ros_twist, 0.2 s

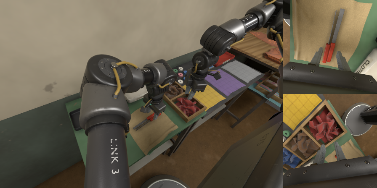R 389 -301 142, 0 0 -100, -87 50 0, 29. L 449 -118 44, 0 0 -100, 100 2 0, 43. Base. Camera 198 175 615, 52 -43 -74, -60 -80 5

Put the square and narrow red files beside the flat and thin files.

right_twist: {linear: {x: 0.000, y: 0.000, z: 0.000}, angular: {x: 0.00, y: 0.00, z: 0.00}}
right_gripper: {position: 0.029}
left_twist: {linear: {x: 0.005, y: 0.048, z: 0.027}, angular: {x: 0.00, y: 0.00, z: 0.00}}
left_gripper: {position: 0.049}
cmd_vel: {linear: {x: 0.000, y: 0.000}, angular: {z: 0.00}}
